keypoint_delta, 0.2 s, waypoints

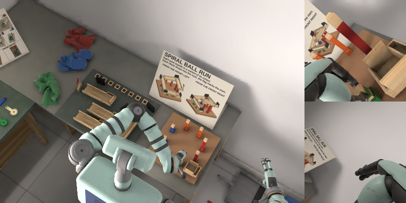R 486 1458 475, 1 82 57, 2 -57 82, 81, tips 13 -10 103, 18 89 104, 3 90 105. L 156 1713 615, 0 100 3, -53 3 -85, 5, tips 13 -26 104, 13 -50 105, 6 -38 53. Base. Camera 2501, 1 87 49, 100 -1 0

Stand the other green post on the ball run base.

R500500500500500500500500500t500500500i500500500m500500500 L499509500503499504498499496t501487496i502511496m500501501 B500500500
